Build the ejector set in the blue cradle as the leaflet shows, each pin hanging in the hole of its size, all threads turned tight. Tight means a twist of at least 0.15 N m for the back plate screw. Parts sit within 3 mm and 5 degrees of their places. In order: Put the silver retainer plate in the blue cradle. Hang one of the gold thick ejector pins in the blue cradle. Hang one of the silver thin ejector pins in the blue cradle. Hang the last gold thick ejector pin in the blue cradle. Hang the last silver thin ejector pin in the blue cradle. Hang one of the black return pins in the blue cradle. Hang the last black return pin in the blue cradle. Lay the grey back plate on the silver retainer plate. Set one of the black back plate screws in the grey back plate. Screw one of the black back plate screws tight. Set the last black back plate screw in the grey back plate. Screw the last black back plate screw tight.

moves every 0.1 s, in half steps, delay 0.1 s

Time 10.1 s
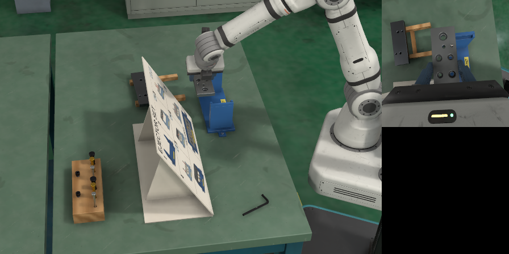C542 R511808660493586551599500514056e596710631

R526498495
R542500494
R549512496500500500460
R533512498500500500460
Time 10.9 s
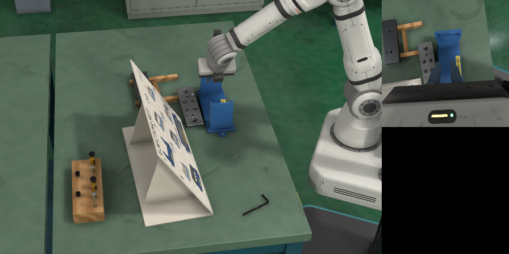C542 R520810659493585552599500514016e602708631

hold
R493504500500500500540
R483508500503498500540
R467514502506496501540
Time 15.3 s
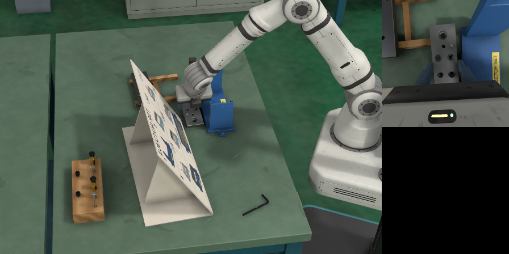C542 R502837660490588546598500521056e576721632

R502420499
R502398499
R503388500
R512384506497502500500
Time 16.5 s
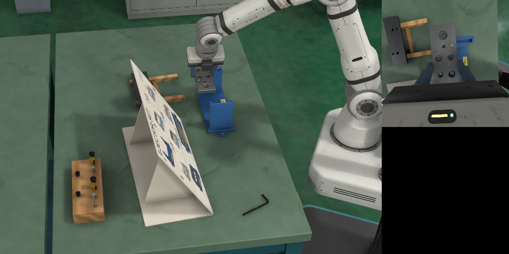C542 R512808665495593537599500514056e597709635

hold
hold
hold
R512496493
R523498488
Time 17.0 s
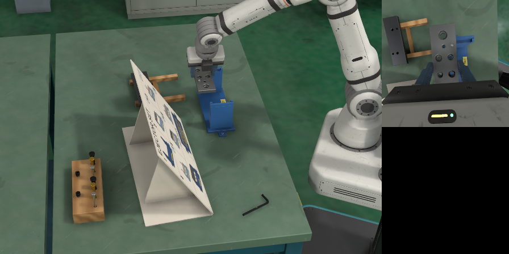C542 R512808665494593537599500514056e597709635

R539500482
R545500477
R540502480500498500500
R528502484
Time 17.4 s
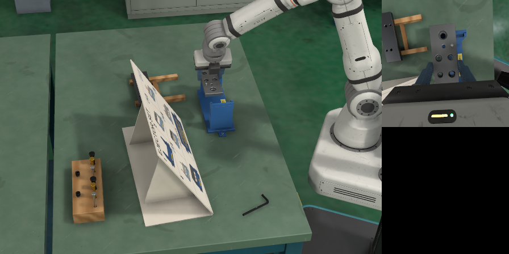C542 R519809661494593537599500514056e602707634

R518504491
R512502493
R509506496
R503508498
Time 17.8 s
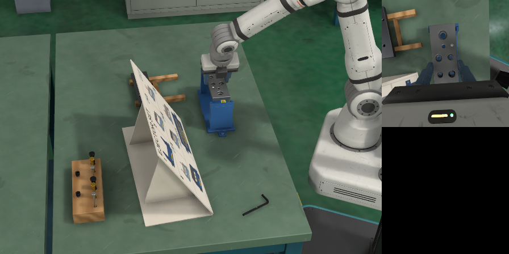C542 R523811659494593537599500515056e605706633

R502510499
R502510499
R502510499
R502506499
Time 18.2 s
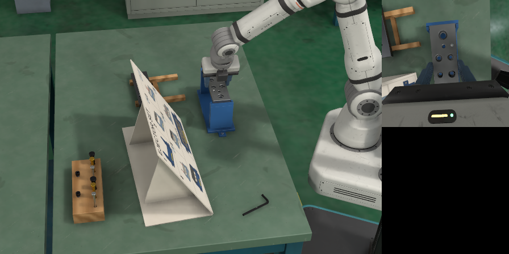C542 R523814659494593537599500515056e604707633

hold
hold
R503506500500500500510
hold
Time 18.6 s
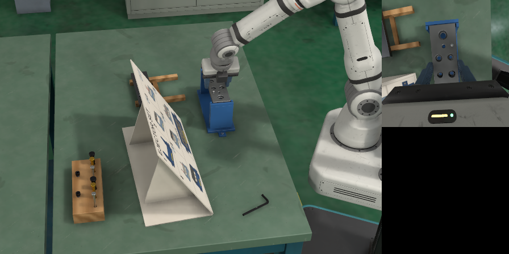C542 R523815659494593537599500515056e603707633

hold
hold
hold
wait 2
R500492500e500494500
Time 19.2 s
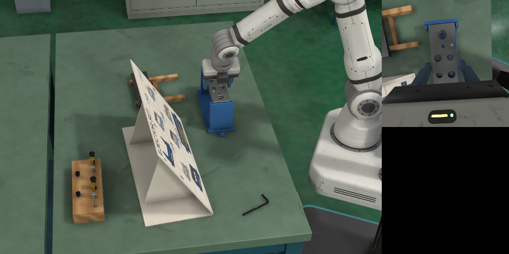C542 R524816659494593537599500515066e603707633

R500482500e500482500
R500470500e500470500
R500460500e502462499
R500450500e504456499
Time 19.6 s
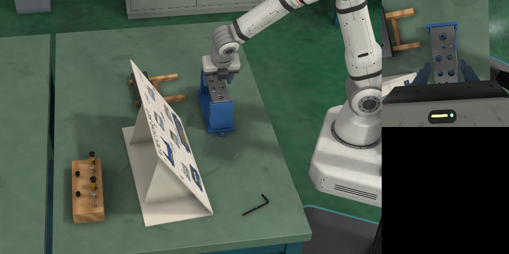C542 R524811659494593537599500515066e603704633

R500446500e506454498
R500452500e503456500
R500458500e500458500
R500458500e500458500
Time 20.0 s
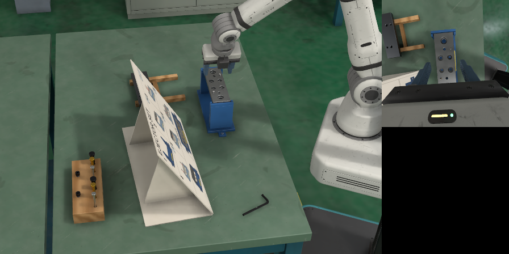C542 R524801659494593537599500515066e604695633

R500458500e500458500
R500458500e500458500
R500458500e500458500
R500460500e500458500
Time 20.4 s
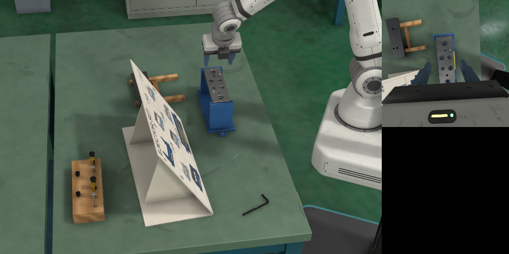C542 R524792659494593537599500515066e604686633

R500460500e500458500
R500460500e500458500
R500456500e502458499
R500458500e502458499
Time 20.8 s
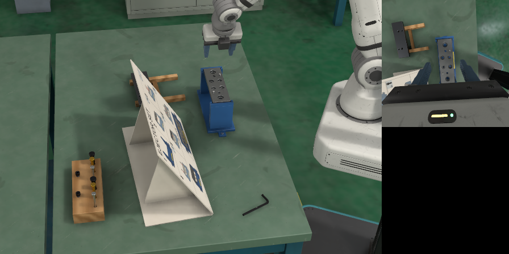C542 R524783659494593537599500515066e604677633

R500460500e500458500
R500460500e500458500
R500462500e498458501
R500470500e493460500
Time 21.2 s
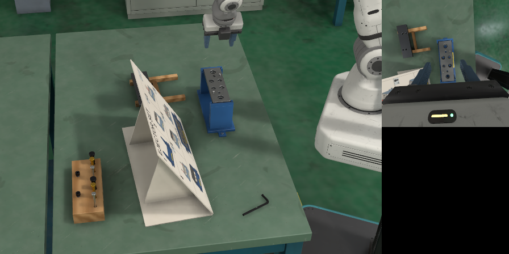C542 R524775659494593537599500515066e604669633

R500484500e494474499
hold
hold
hold
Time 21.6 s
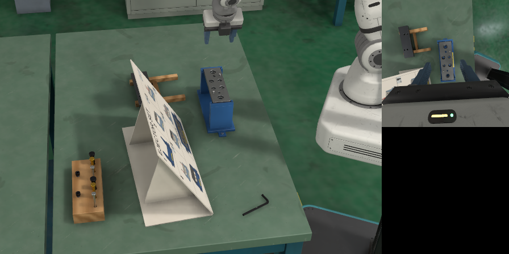C542 R524772659494593537599500515066e603663633

hold
hold
B501500505
B505500518
R500500500 B510500539
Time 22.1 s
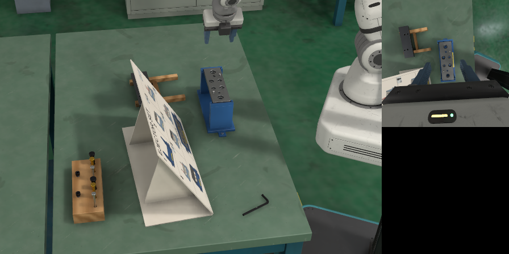C542 R523772659494593537599500515066e603663633

R499502498 B514501560
R500500497 B517501575
R500498497 B517502581
B516503576
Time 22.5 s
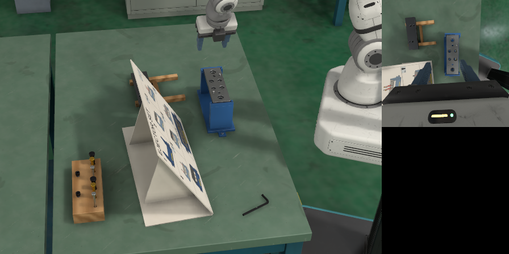C542 R517772648491593536597500525066e598663630

R499500498500498500500 B511503563
R503498500 B506505540
R501500502
R500500503 B500507510
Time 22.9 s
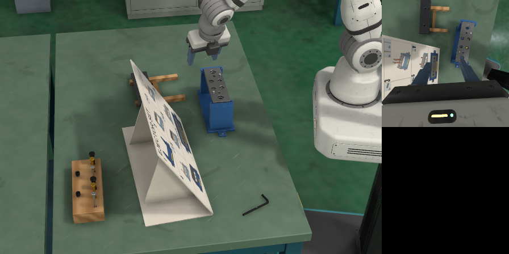C542 R510772632485593534592500539066e594663626

R501500504500502500500 B500508508
B500508508
B500508509
B500508511
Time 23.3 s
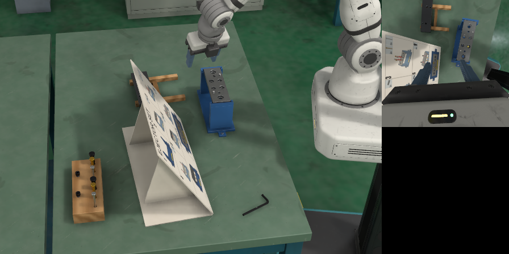C542 R509772630485593534592500539066e593663625

B501508512
B501509514
B501509515
B502509516
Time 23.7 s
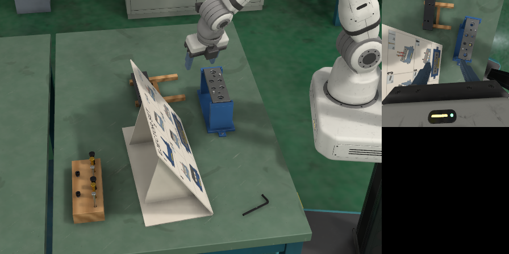C542 R508772627484593534591500542066e592663624

B502509517
B503510518
B503510520
B503510519
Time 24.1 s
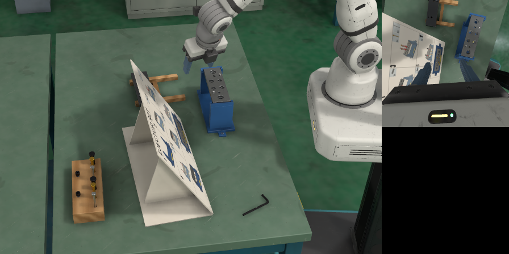C542 R507772622483593533589500546066e591663623

B502510519
R499500498 B503511520
B503511521
B503512521
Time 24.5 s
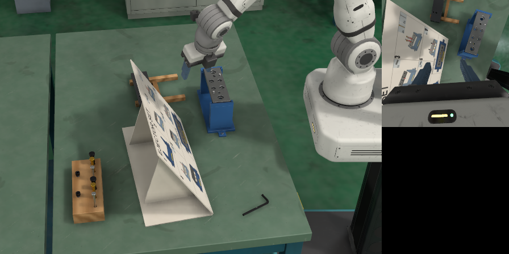C542 R506772616481593532586500550066e589663621

B504512521
B504512520
B503513519
B503513519
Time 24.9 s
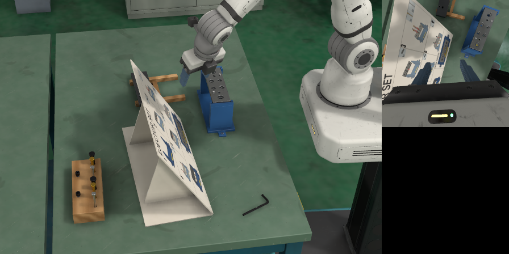C542 R504772608479593531584500555066e587663618

B503513519
R501500502 B504514518
B503514517
B503514515
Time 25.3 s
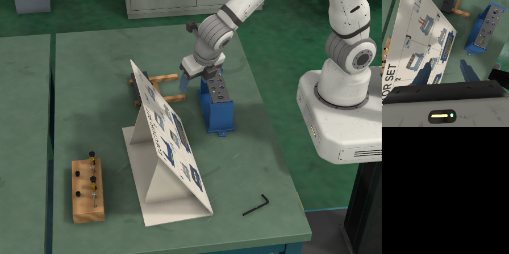C542 R504772602478593530581500559066e586663616

B503515514
B503515514
B502515511
B502515510
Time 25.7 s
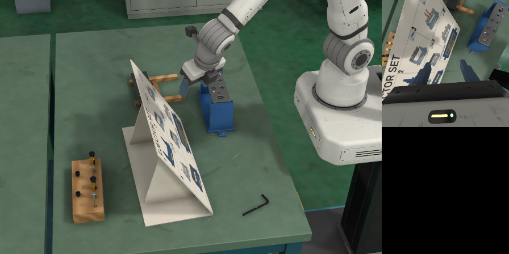C542 R504772597476593529578500562066e585663614

B502515509
B502516508
B501516506
B501516504
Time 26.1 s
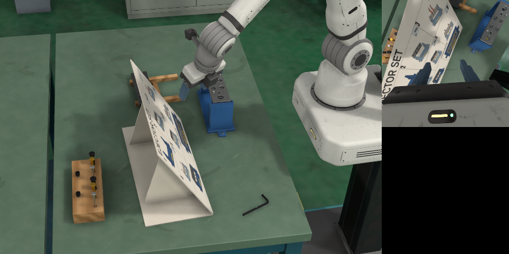C542 R504772594476593529577500564066e585663613

hold
hold
hold
B500500500
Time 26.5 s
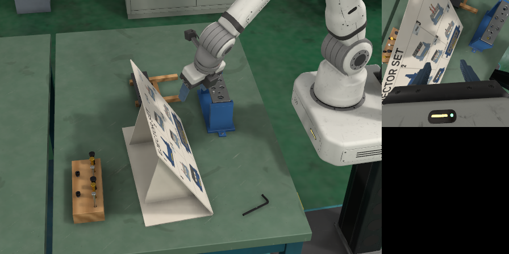C542 R503772593476593528576500565066e585663613

hold
hold
hold
hold
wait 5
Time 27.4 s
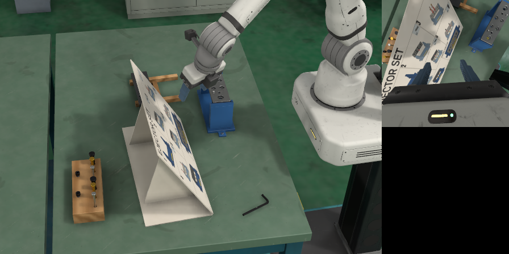C542 R503772593476593528576500565066e585663613

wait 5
R494498499500496503464
R489494498500490507500
R476490495499482513500
R467484492500474517500
R456480490498468521500
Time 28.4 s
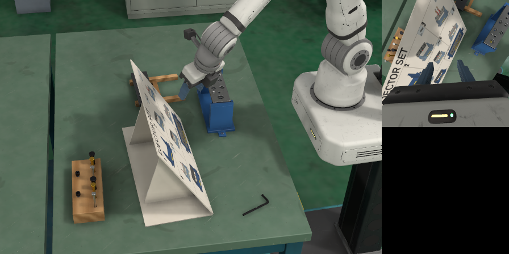C542 R501771593469591526572504570049e586663614

R450476490498462524500
R446474487499458526500
R445472486500458527500
R444470484499456526500
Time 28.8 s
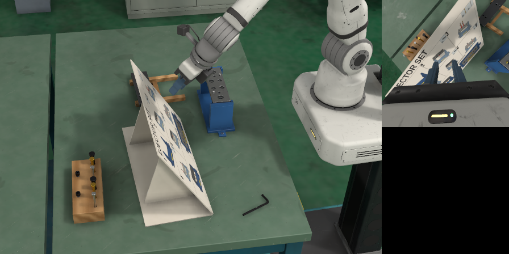C542 R491766591449585515549514586030e588662616

R444470484501456524500
R442468485501454524500
R440470482502452523500
R440470482501452522500
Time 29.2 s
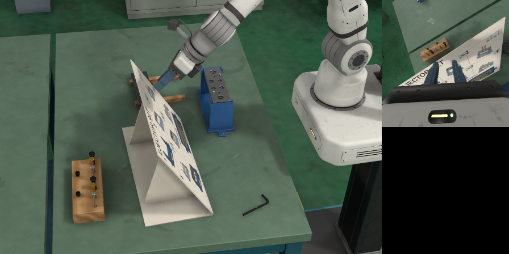C542 R479760587433574496517520597030e588662618

R440474482503450520500
R440478482504448519500
R440486482505448516500
R441498484507446512500
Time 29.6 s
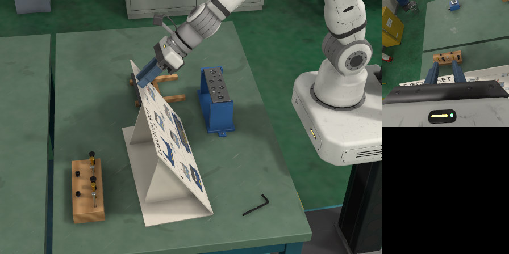C542 R466755584428564472478517596030e581663620

R443508483508446511500
R447524485509446508500
R449538485506446505500
R452552486507448502500
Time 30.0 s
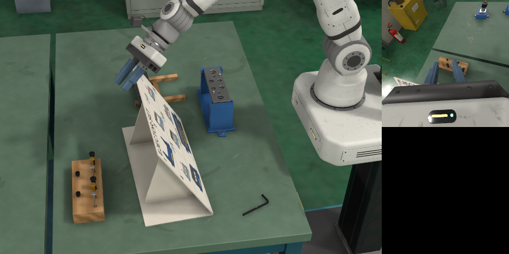C542 R454757580439561450442509581030e567670622

R456564488508450501500
R459576488510450500500
R460586490509450498500
R461596491510450497500
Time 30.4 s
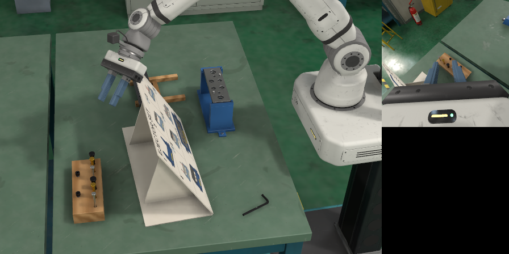C542 R445770577460565435417504555030e547683623

R462602493512452499500
R465606493510456500500
R468606494510460500500
R472598496510466503500
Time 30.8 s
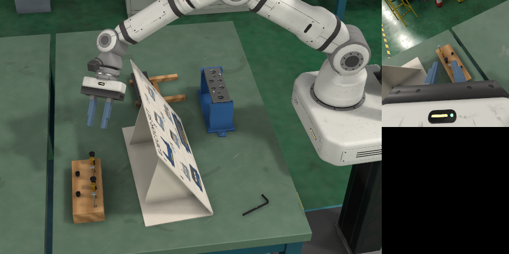C542 R437791575485570431403502523030e528706623

R480584497508474504500
R489560498504486502500
R494538499501494502500
R500516500
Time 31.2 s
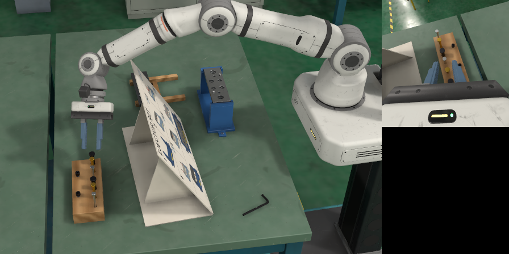C542 R433809575498574433400501504030e519727622

R500504500
hold
hold
R500508500500500500492
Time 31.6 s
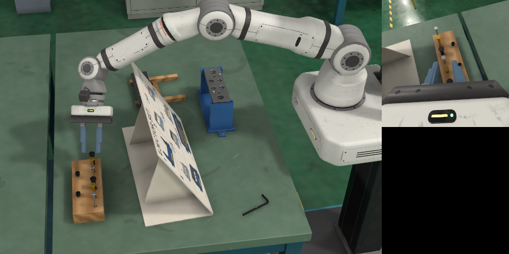C542 R432811575498574433400500503030e518729621

R500514500
R499522498
R499524498
R499524498
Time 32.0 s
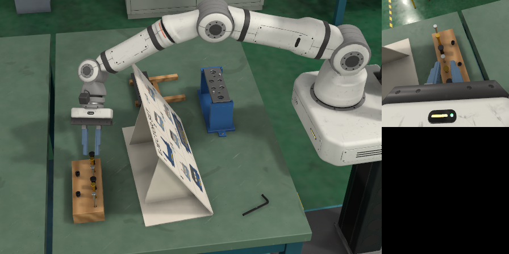C542 R432814574498574433400500503022e517731621

R500520500
hold
hold
hold
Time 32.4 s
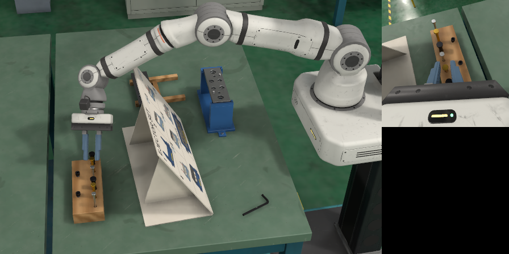C542 R432818574498574433400500503022e517733621

R500500500500500500478
hold
hold
hold
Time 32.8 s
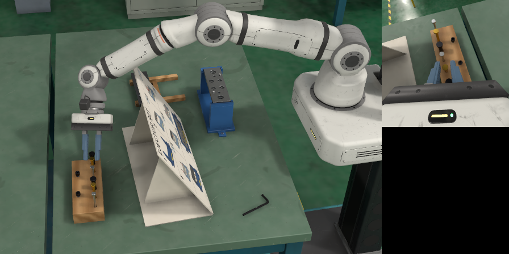C542 R432818574498574433400500503022e517734621

hold
hold
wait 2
R500488500
R501472502
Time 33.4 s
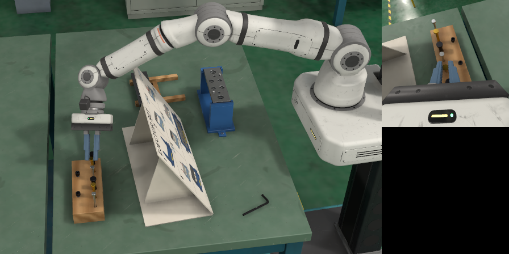C542 R432818574498574433400500503013e517734621

R501448502
R501426502
R500406500
R501394504
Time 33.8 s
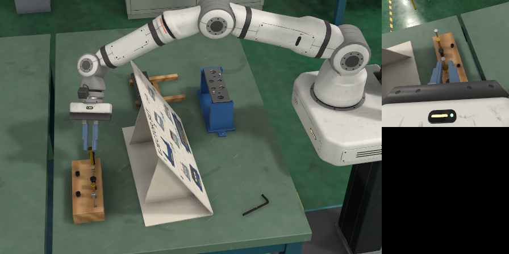C542 R432806574498574433400500503013e518727621

R505396526500502500500
R509408553500504500500
R511432579499504498500
R513452595499506498500
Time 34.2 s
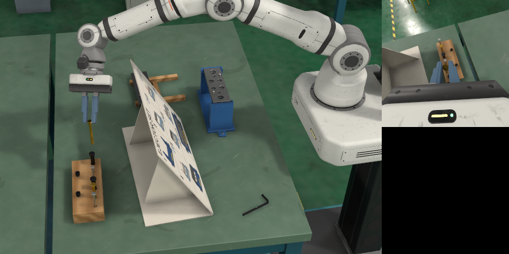C542 R433786582496574433400500505013e523715624

R515470605500506500500
R516478610500506500500
R519482610502506499500
R518486609502508499500
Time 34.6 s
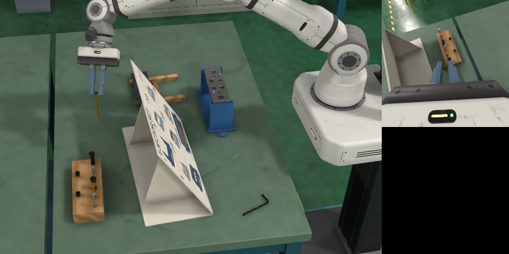C542 R436780604494574433400500510013e527707635

R521484609500508500500
R523484609500508500500
R527486607500508500500
R531488606500508500500
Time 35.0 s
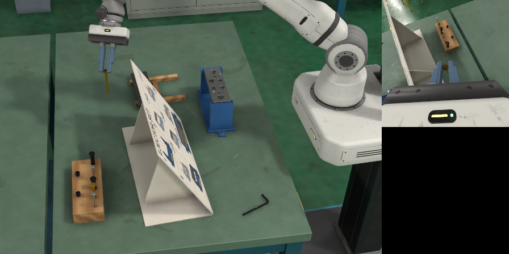C542 R440777627490574434401500516013e532702646

R537488604500510500500
R543488602502512499500
R554492594502512499500
R564496587500514500500
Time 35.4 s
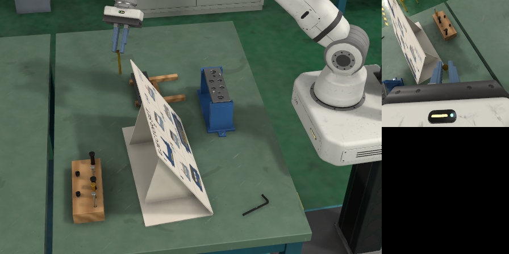C542 R448775648484574435403500523013e538698656

R579500574500516500500
R591504557500518500500
R600508535502518499500
R606512519502518499500
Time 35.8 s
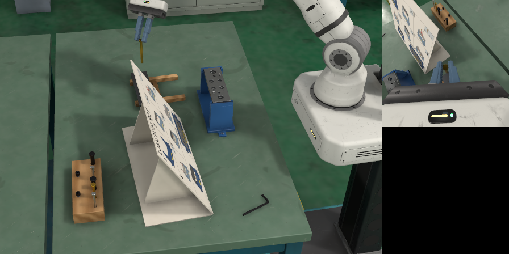C542 R465775663476574437406500535013e550688662

R608516505502516499500
R609518497499516498500
R608518492499516498500
R607518491500518500500
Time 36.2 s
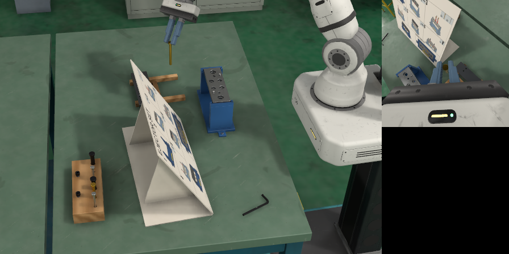C542 R488779664469574441412500547013e565676660

R606520489500518500500
R604524490500516497500
R591530492500514497500
R575534494500512500500
